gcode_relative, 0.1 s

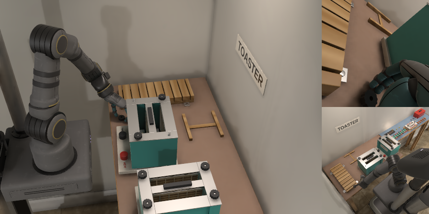R 302 204 16, 0 0 -100, 82 -58 0, 36, tips 13 15 104, 18 63 106, 3 63 106. Base. Camera 271 -900 1009, 13 75 -65, 99 -16 0

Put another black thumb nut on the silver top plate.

G91 G1 X0.0 Y0.0 Z-1.0 A0.0 B0.0 C0.0 S17.4
M100 (thumb) 0.0 6.0 0.0
M100 (index) 0.0 -6.0 0.0
M100 (middle) 0.0 -5.0 0.0
